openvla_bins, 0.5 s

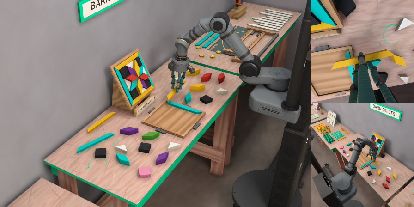R 126 -90 2461, -8 80 59, -2 -59 80, 35. Base. Camera 1377, 0 -83 -55

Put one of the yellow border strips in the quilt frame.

155 179 52 125 136 127 58 128 128 128
